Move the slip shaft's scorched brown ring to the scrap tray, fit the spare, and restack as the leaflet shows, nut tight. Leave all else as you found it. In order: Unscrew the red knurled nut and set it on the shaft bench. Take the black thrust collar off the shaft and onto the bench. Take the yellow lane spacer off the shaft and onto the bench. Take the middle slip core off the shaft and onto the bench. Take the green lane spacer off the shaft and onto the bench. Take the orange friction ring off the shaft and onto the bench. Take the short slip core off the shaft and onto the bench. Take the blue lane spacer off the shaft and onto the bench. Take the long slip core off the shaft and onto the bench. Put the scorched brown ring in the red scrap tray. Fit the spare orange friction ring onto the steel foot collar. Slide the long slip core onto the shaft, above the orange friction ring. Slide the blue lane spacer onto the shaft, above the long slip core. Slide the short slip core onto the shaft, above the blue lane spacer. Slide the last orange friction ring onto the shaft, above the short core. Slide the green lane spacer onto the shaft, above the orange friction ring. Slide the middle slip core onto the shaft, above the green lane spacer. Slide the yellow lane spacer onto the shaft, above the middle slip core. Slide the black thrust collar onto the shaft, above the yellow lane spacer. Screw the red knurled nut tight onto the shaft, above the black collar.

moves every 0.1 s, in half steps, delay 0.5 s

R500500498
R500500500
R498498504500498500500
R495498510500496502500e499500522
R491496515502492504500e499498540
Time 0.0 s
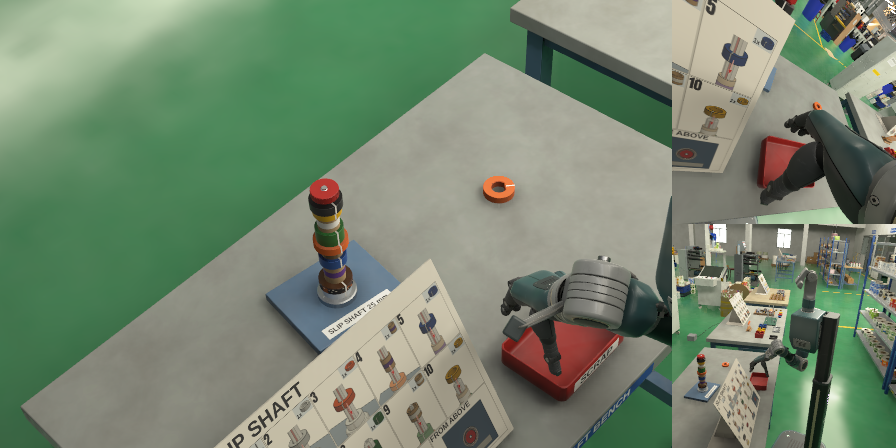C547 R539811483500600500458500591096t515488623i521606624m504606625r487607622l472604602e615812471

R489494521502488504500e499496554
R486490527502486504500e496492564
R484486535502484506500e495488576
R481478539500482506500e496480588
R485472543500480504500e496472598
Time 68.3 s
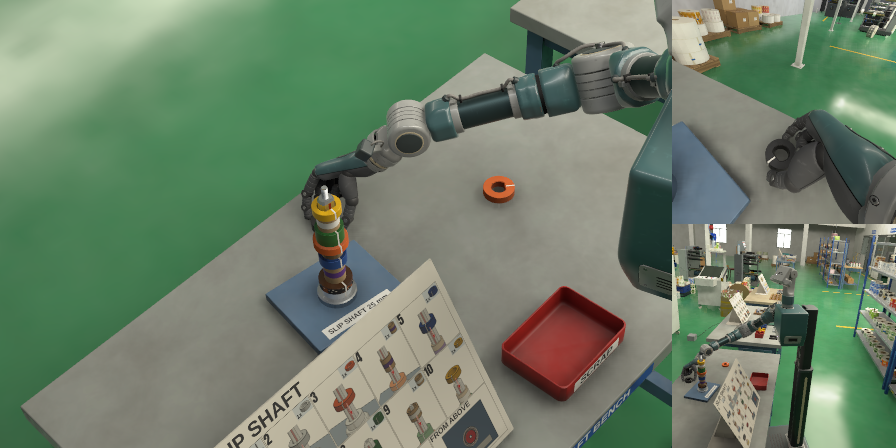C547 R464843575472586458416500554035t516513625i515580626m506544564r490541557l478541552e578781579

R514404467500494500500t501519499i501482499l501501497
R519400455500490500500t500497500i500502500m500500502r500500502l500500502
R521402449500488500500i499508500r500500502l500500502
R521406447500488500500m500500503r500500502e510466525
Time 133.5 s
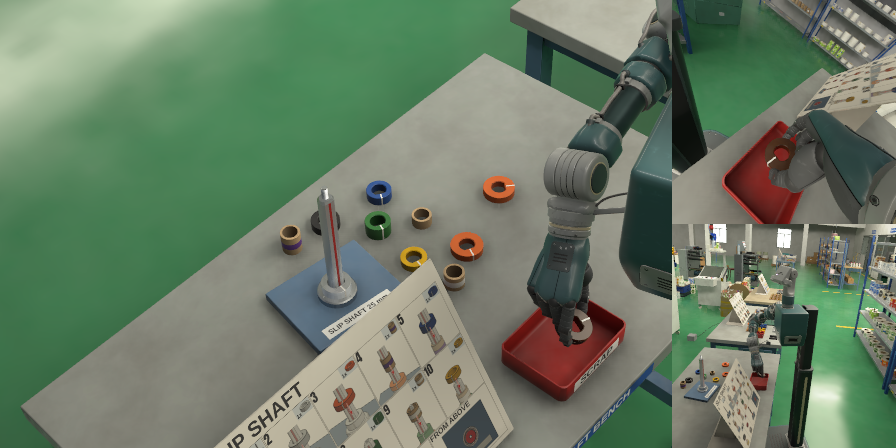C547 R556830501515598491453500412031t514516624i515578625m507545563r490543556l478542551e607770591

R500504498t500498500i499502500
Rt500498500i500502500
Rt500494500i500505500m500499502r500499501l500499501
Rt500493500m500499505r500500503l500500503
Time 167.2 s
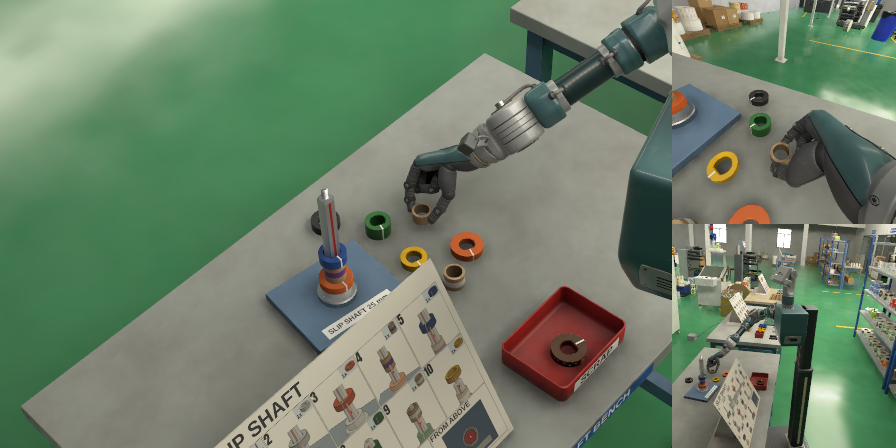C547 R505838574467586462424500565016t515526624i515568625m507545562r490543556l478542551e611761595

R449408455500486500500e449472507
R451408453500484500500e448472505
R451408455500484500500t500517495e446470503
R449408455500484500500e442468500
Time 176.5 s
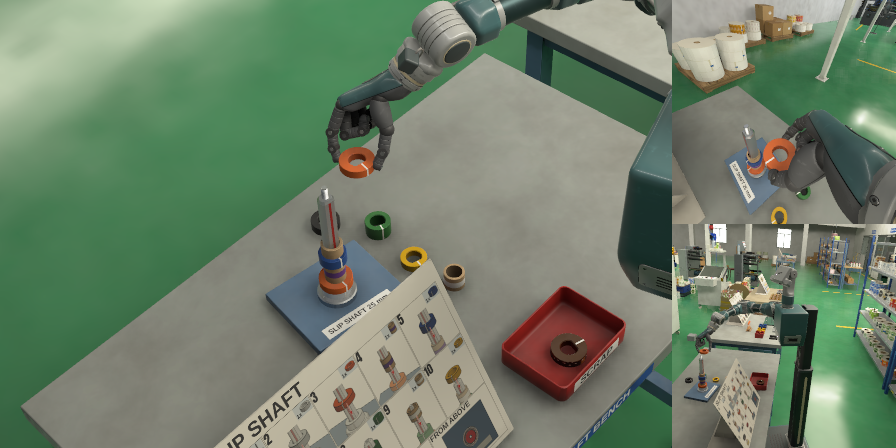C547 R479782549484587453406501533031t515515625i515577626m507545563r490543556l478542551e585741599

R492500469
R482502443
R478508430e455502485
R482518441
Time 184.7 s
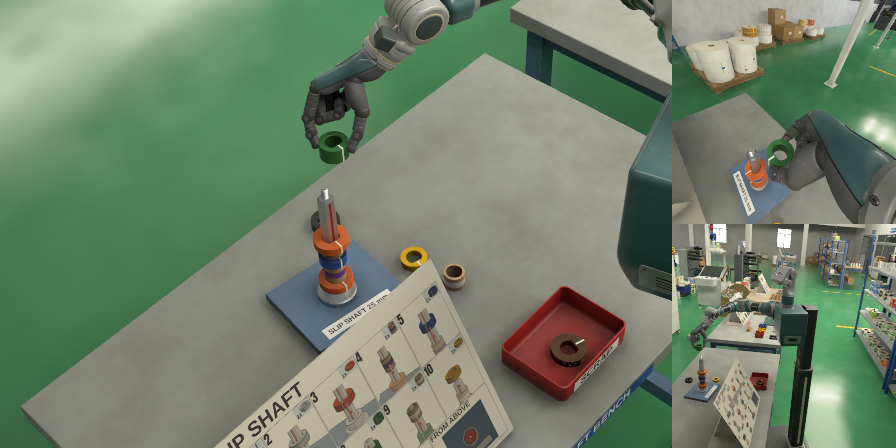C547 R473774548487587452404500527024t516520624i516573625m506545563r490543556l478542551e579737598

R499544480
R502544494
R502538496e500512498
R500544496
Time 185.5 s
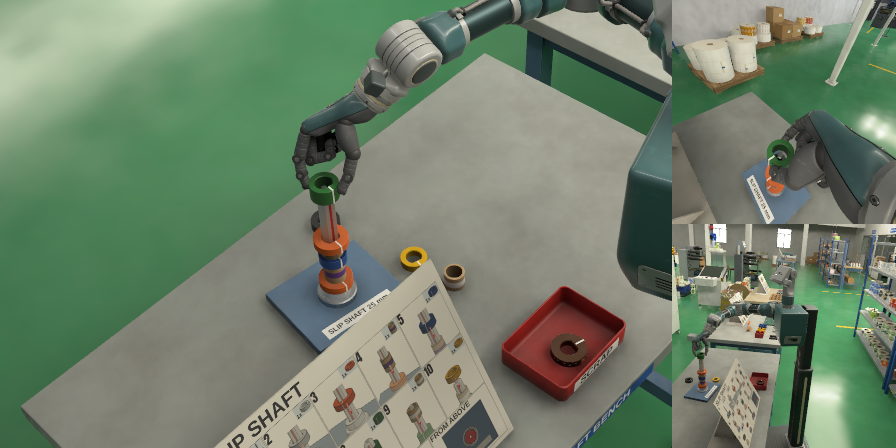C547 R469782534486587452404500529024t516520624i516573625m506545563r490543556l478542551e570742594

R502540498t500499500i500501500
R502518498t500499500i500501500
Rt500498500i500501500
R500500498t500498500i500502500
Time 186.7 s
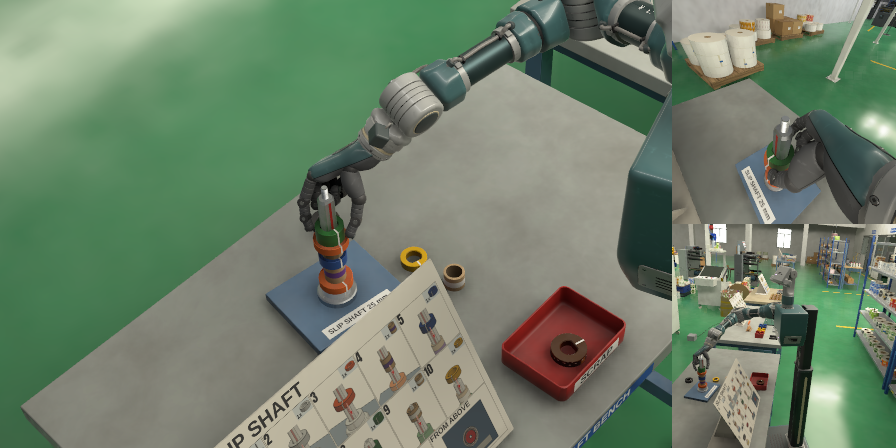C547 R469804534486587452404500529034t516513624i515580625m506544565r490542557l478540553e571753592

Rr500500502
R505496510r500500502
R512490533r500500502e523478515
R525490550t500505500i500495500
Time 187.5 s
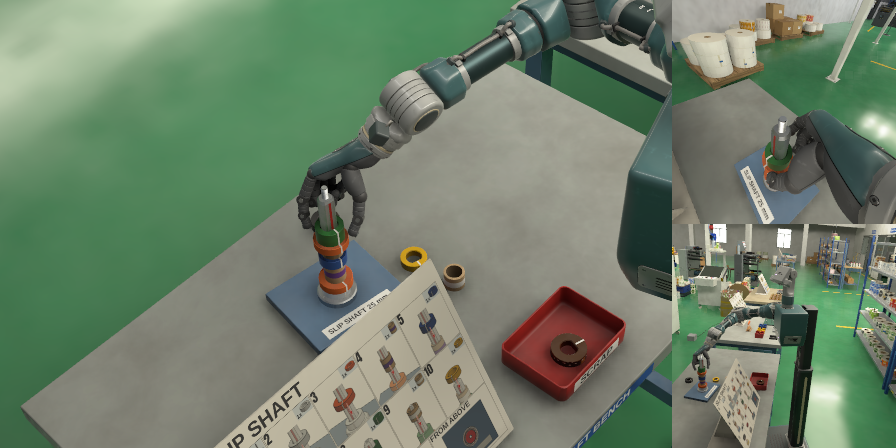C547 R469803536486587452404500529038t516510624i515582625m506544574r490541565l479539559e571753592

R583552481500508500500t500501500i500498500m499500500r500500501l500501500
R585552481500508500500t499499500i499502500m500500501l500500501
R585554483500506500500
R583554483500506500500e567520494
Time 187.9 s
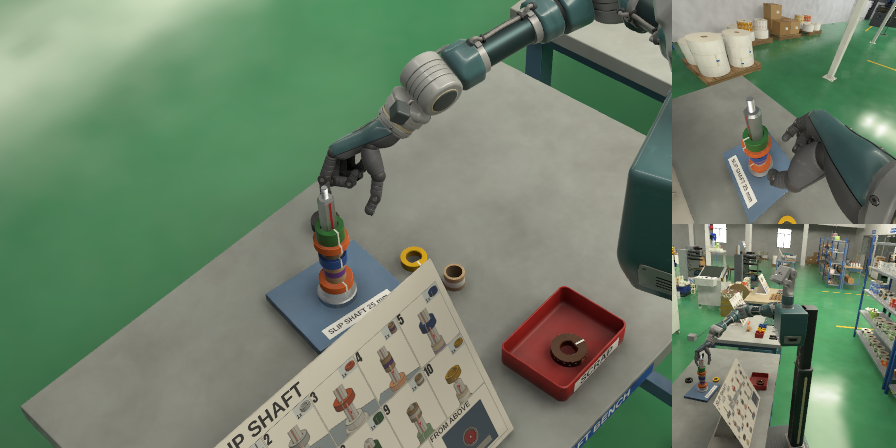C547 R476803545485587452405500530032t516514624i515579625m506544574r490541565l479539560e581749596

R583554481500508500500i500501500e565516492
R575548483500508498500
R561538486l500500499
R539526490500502500500
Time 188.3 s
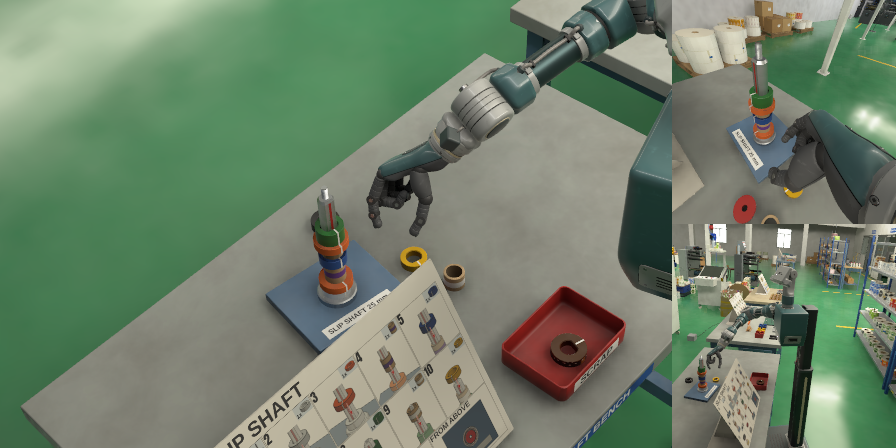C547 R496815542482587453407500536029t515517624i515576625m506544574r490541566l479539560e596756597

R516512495
hold
hold
hold
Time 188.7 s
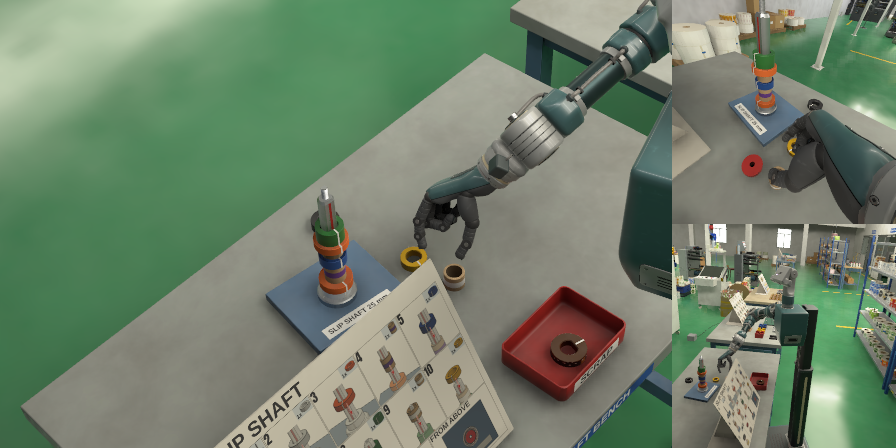C547 R512826540480587455409500541030t515516624i515578625m506544575r490541566l479539560e609760595

R500516496
R500534498
R500544498
R502542498
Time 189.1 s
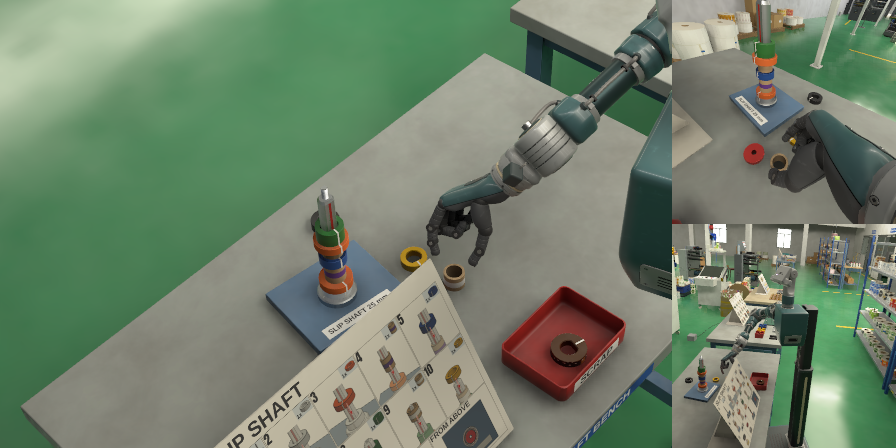C547 R516829539479587455409500541030t515516624i515578625m506544575r490541566l478539559e613761594

R502536496
R500528496t500503500i500497500
R500518498t500508500i500492500
R500508498t500512500i500488500
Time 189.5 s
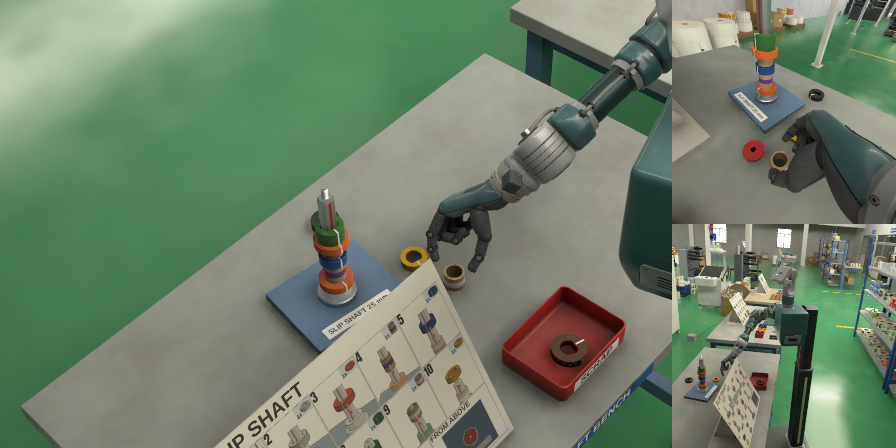C547 R515833539479587455409500541030t515516624i515578625m506544575r490541566l478539559e613763594

Rt500511500i500489500
Rt500502499i500497499m500500499r500500499
Rt501508498i502491498m500500497r500500497l501500498
Rt501514496i502485496
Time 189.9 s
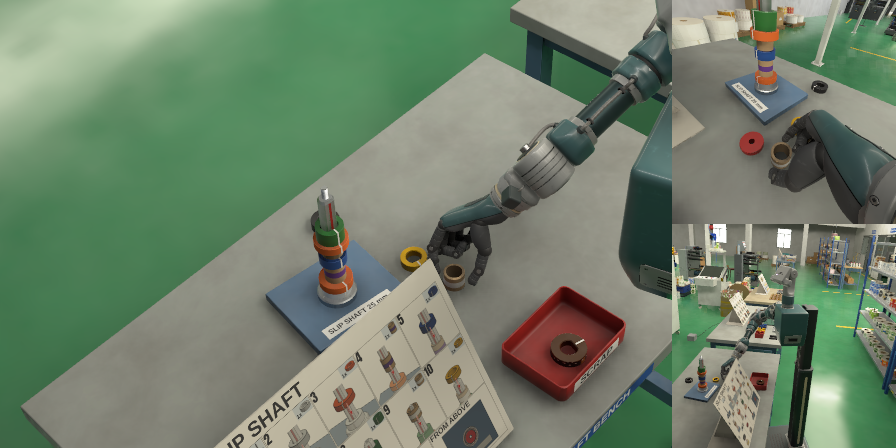C547 R516841539479587455409500541027t515517624i515576625m506544575r490541566l478539559e612767592

Rt501515496i502485496m500500497r500500497l501500497
Rt501517496i502484496m500500497r500500497
Rm500500497r500500497l501500498
Ri502484495m500500497r500500497l500500498
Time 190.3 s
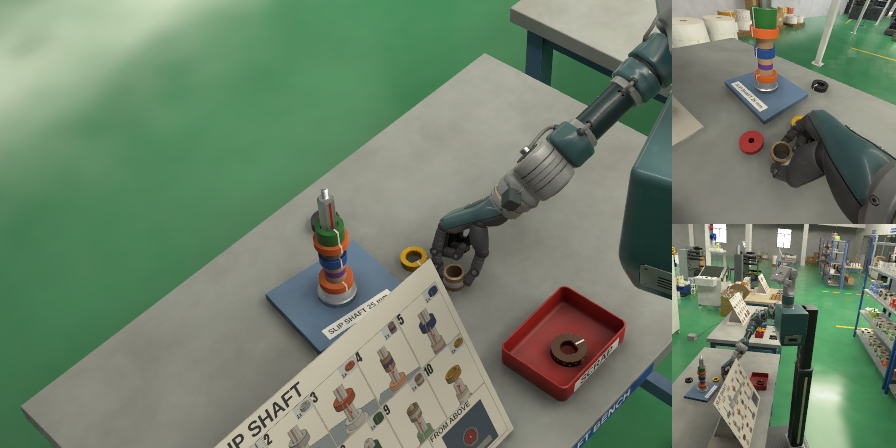C547 R516841539479587455409500541017t515524624i515569625m506544574r490541566l478539559e612768591

Rm500500497r500500497l500500498
hold
Rm500500497r500501497l500501498
hold
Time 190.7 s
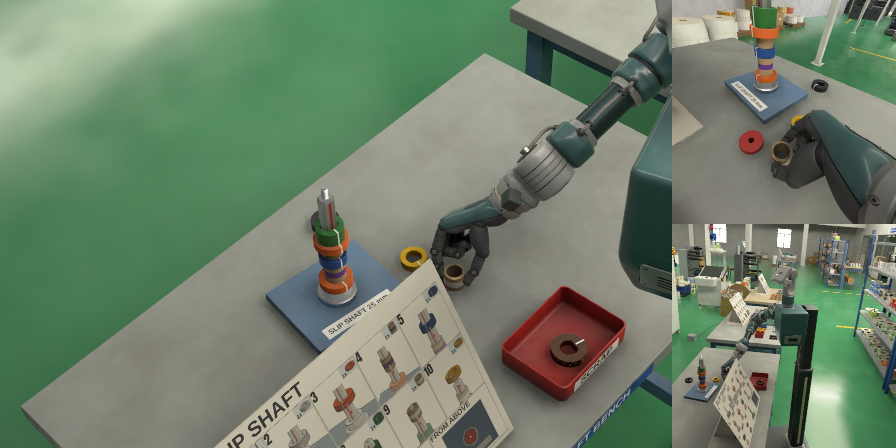C547 R516841539479587455409500541015t515525624i515568625m507544570r490540562l479539556e612768591

R500496498
R500486498m500501498r499501499l500501499
R500472498
R494442500
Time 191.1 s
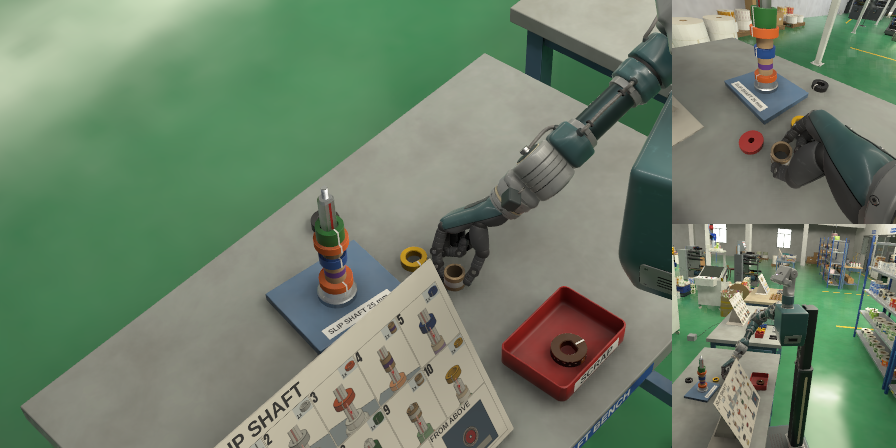C547 R516841539479587455409500541015t515525624i515567625m507544566r490540559l479539554e612768591

R482414503r500502499l500501499e490452523
R464402506
R447404509
R437406510500498500500
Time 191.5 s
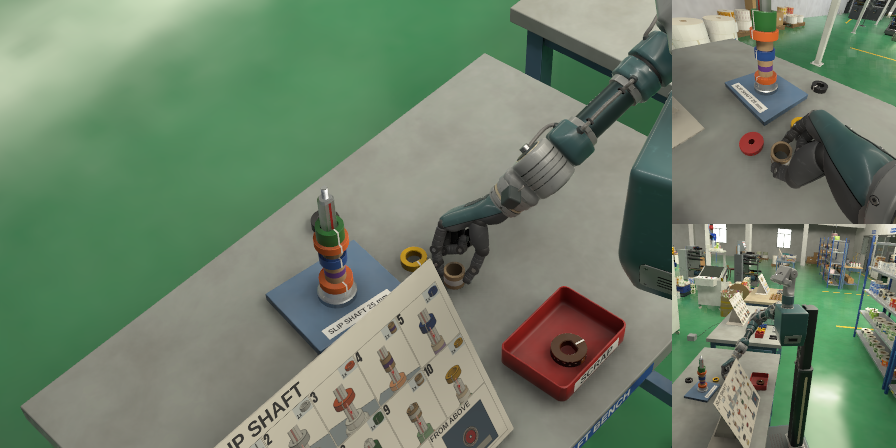C547 R515839539479587455409500542016t515525624i515567625m507544563r490542557l478541552e612768592

R435408510500496500500
R435410510
R433408510500498500500e447460511
R433408512500498500500e443458506
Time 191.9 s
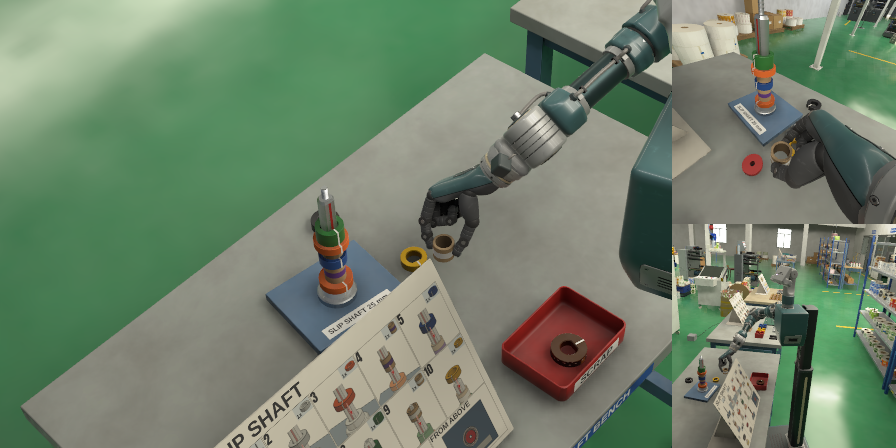C547 R510822540479587455409500542016t515525624i515567625m507545563r490543556l478542551e610760595

R433408512e448460505
R435408510500498500500
R435410510
R445424509
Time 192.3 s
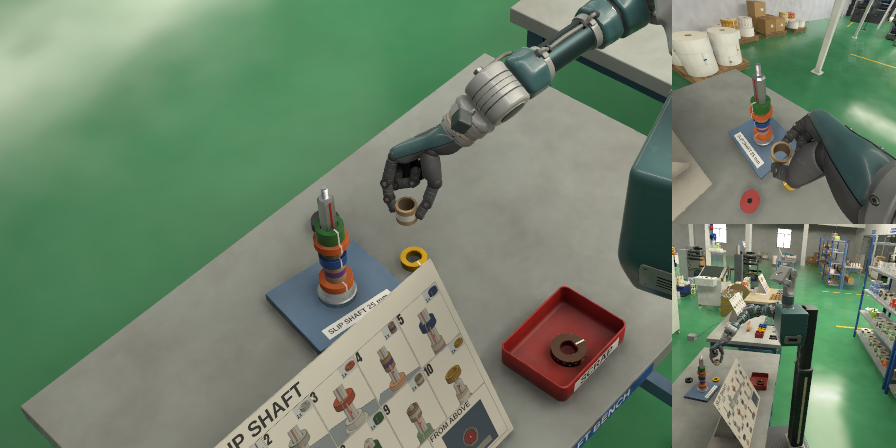C547 R496803543480587454408500540016t515525624i515567625m507545563r490543556l478542551e600753598

R460442505
R478468503
R494488500
hold
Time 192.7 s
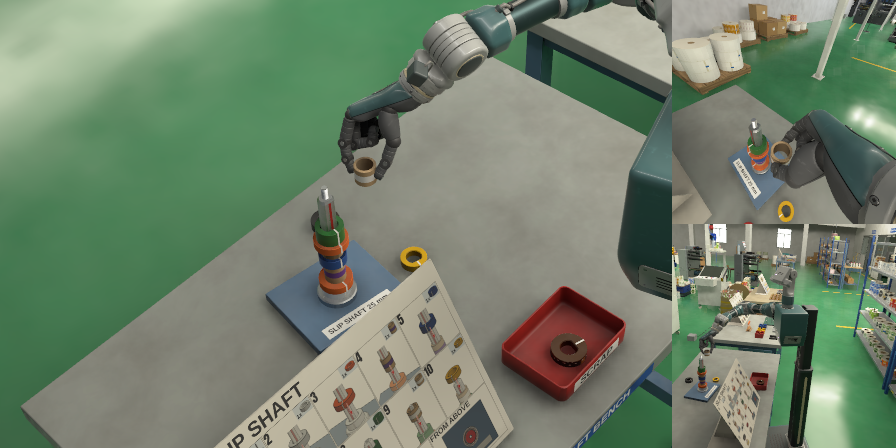C547 R482783546481586454408500539016t515525624i515567625m507545563r490543556l478542551e588744599

hold
R500500496
R500500496500498500500
R493500482
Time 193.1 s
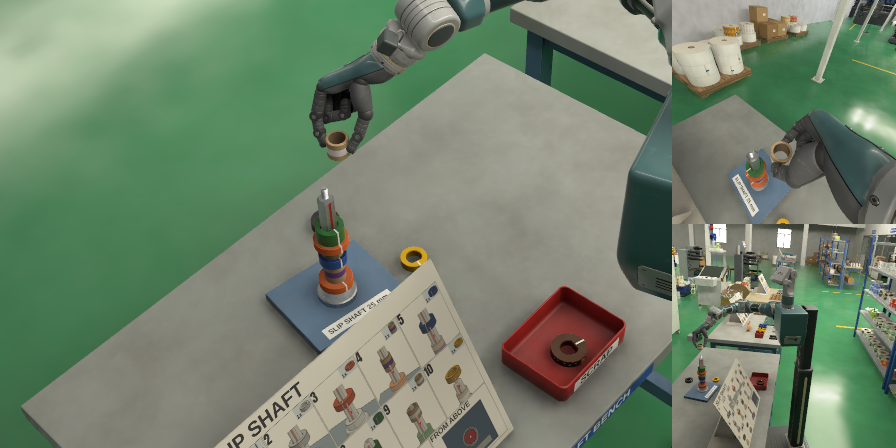C547 R475773547481587454408501539016t515525624i515567625m507545563r490543556l478542551e580740598

R483500457
R474506438e453502485
R474512436
R481524451
R494540474
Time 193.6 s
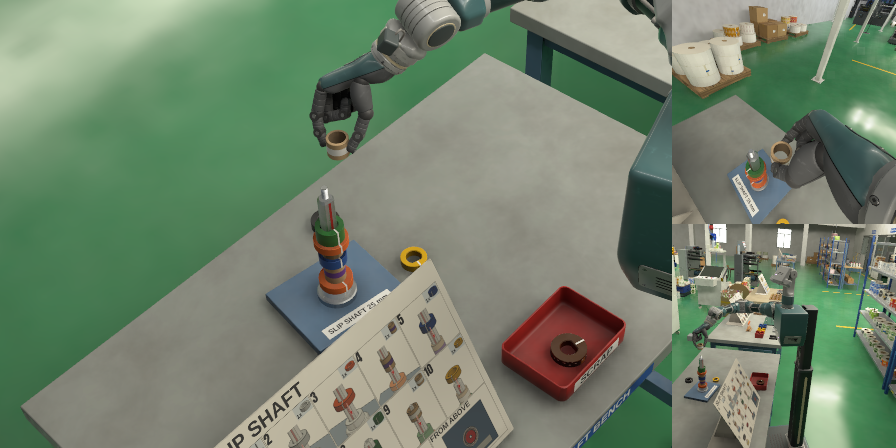C547 R475773547481586453408500538016t515525624i515567625m507545563r490543556l478542551e580740598

R501546492
R502542498
R500546496
R500562494
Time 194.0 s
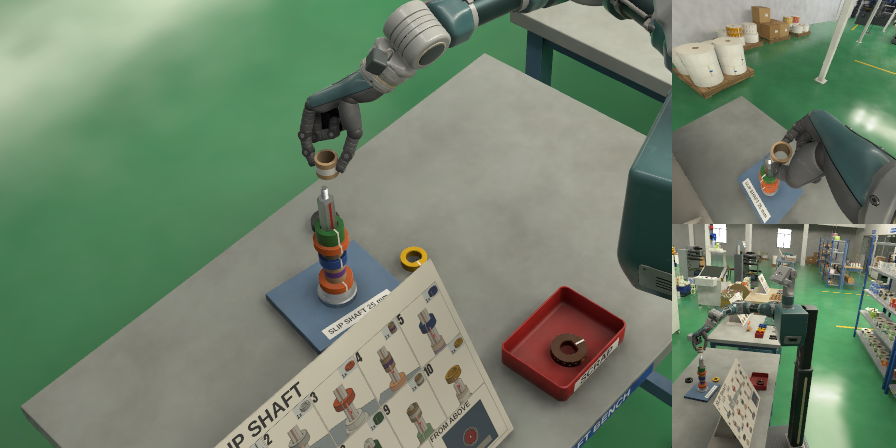C547 R470774537481586453407500538016t515525624i515567625m507545563r490543556l478542551e571741595

R502566496t500509498i501492498e504528494
R502552498t500501500i500500501
R502530498t500499500i500501500
Rt500498500i500501500
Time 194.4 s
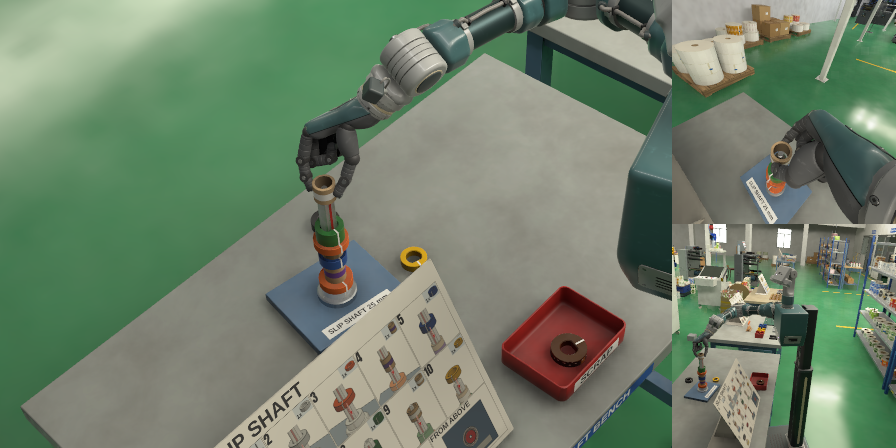C547 R469782534481586453407501538016t515525624i515567625m507545563r490543556l478542551e570746593

Rt500498500i500501499
Rt500497500i500502500
Rt500493500i500508500m500499504r500498503l501499503
Rm500498507r500499503l500499503
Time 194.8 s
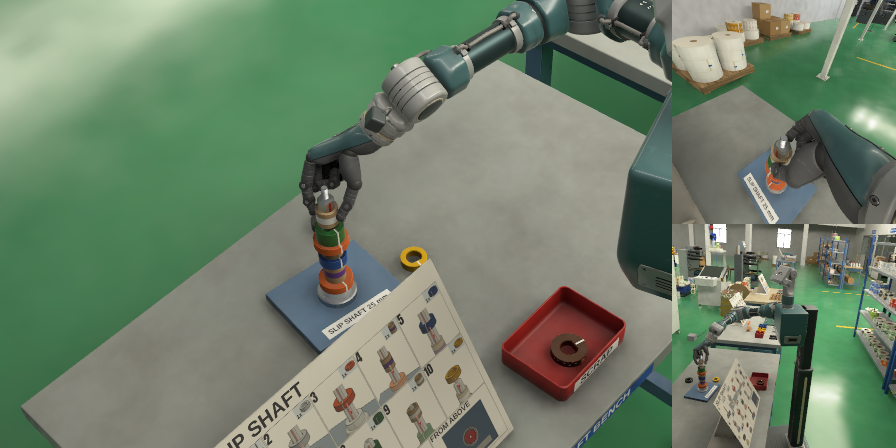C547 R469795534481586453407501538017t515525624i515569625m507545563r490543556l478542551e570751592

Rm500498507r500498506l501498506
Rm500500506r500499504l500499504
R505496510m500501504l500500503
R518490535r500500502l500500502
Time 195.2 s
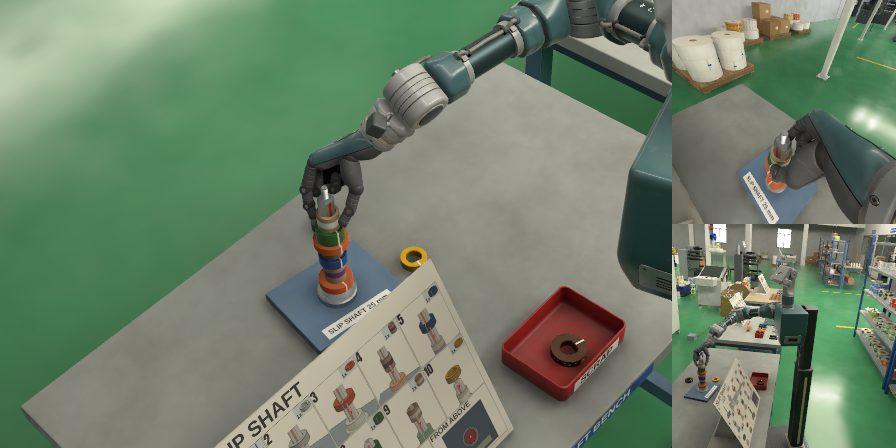C547 R469797534481586453407500538021t515522624i515570625m507545563r490543556l478542551e571752592

R531496552t500495500i500505500m499500502r500500502
R543516551500502500500r500500502
R552542539500506500500m500500501r500500502l501500501
R558566526500508500500e560520508
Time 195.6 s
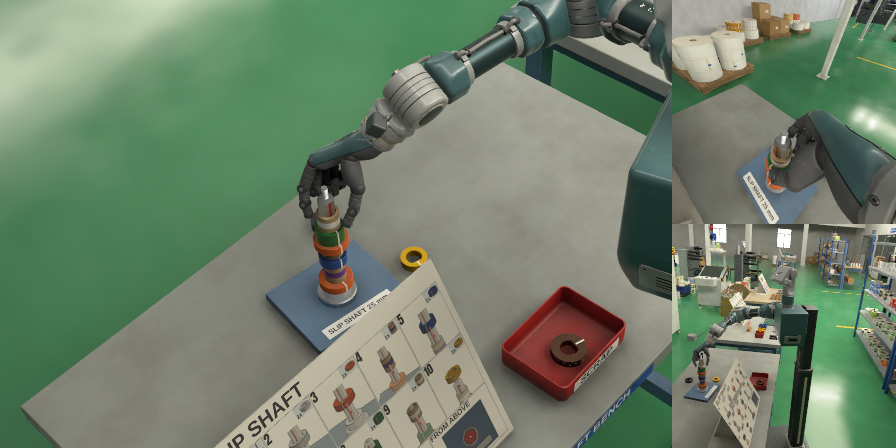C547 R469797534481586453407500538029t515516624i514578625m507543571r490541562l478540556e571752592

R561582514500506500500r500499501e558526504
R563588512500506500500r500499501l500499501e554532497
R563588512500508500500e556532496
R563586514500508500500
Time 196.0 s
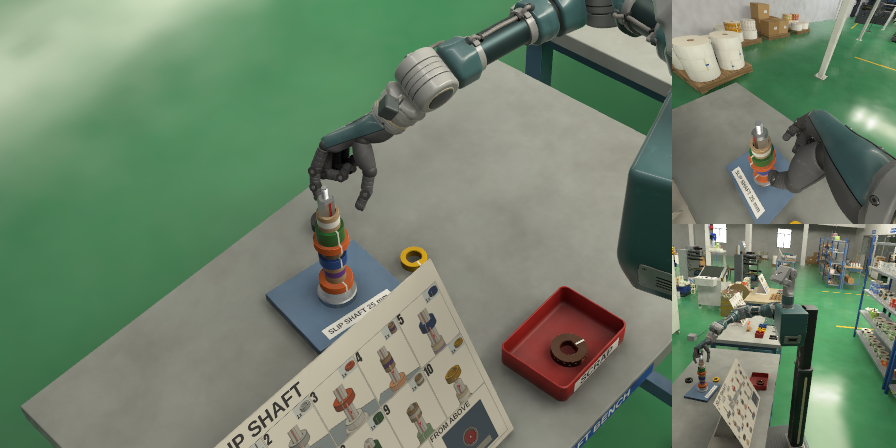C547 R473797542481586453408500538034t515513624i514581625m506543574r490541564l478540558e580751596

R557578512500506500500
R546564509500506500500
R530540504
R512518501502502500500
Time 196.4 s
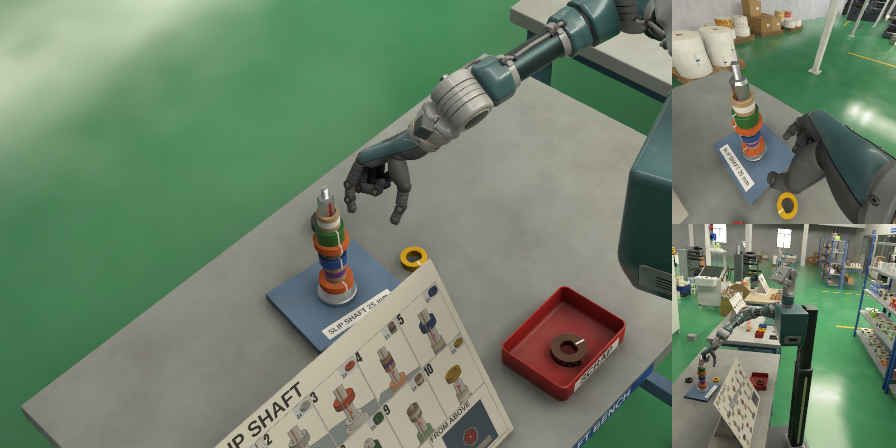C547 R485811548479586454409500542037t515511624i514583625m506543574r490540566l479540559e592756597

hold
hold
hold
R500520496
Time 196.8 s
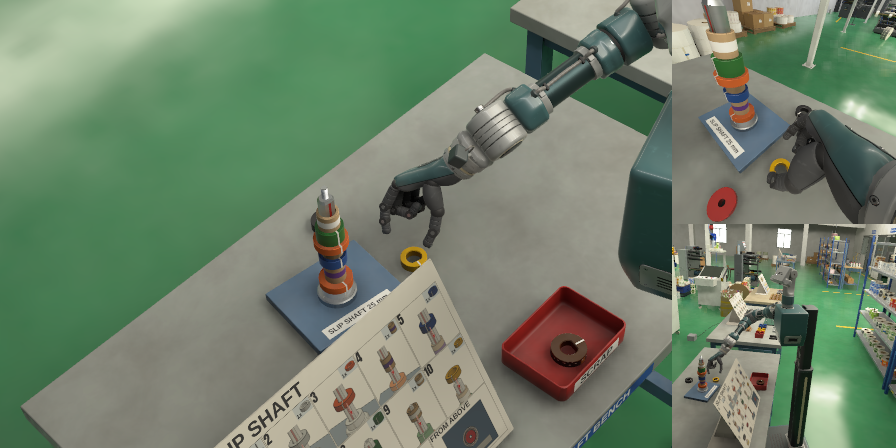C547 R499830551476586455412500548037t515511624i514583625m506543574r490540566l478539560e603762595

R500542496
R500548496
R500538498t500503500i500497500
R502522498t500509500i500491500
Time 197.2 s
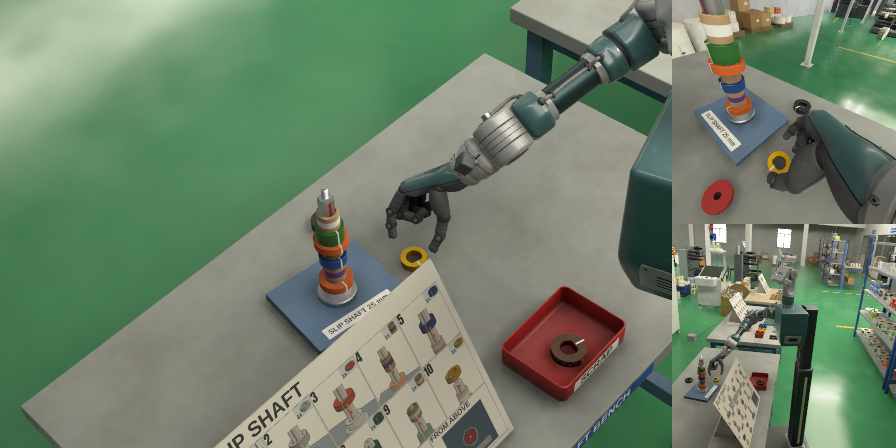C547 R500832552476587456412500548037t515511624i514583625m506543574r490540566l478539560e604764594

R502510498t500512500i500488500
Rt500511500i500493500
Rt500502500i501496500m500500499l500500499
Rt501507498i502490498m500500497r500500498l501501498
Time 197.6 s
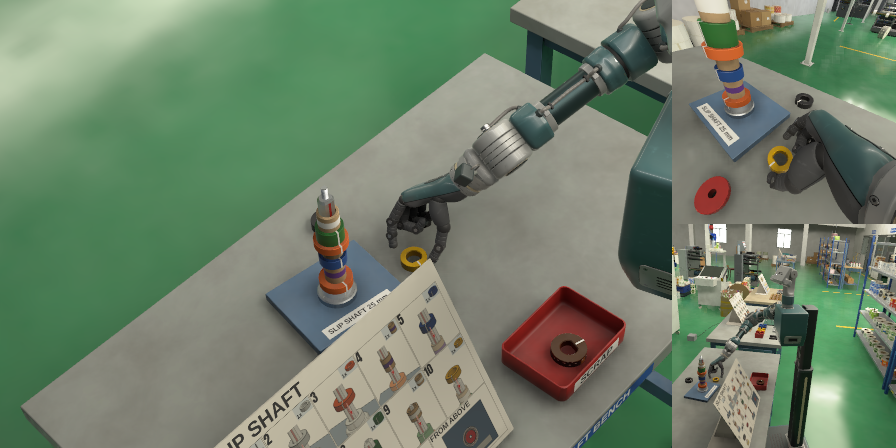C547 R500839552476587456412500548037t515511624i514583625m506543574r490540566l478539560e603767592

Rt501514497i502484496r500500497l501500497
Rt501515497m500500497r500500497l501501497
Rt501518497i502484497m500500497r500500497
Rm500500497r500500497l501500498
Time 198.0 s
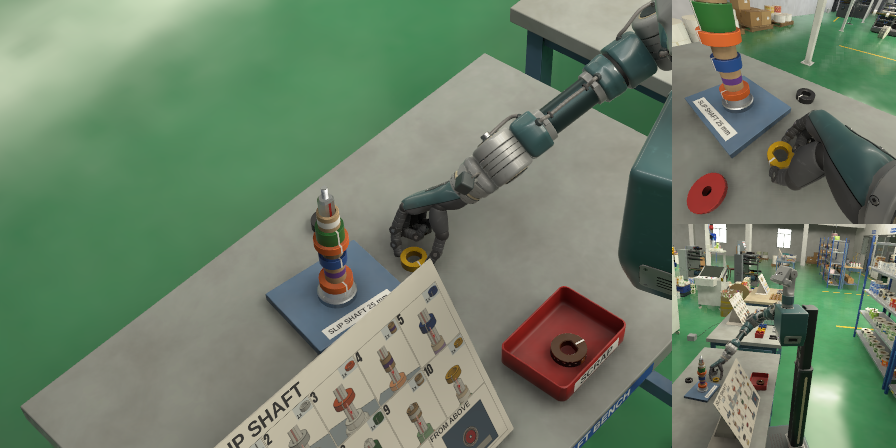C547 R500843552476587456412500548025t515519625i514575626m506543574r490540566l478539560e603769591

Rm500500497r500500497l500500498
Ri502483496m500500497r500500497l500500498
hold
Rm500500497r500501497l500501498
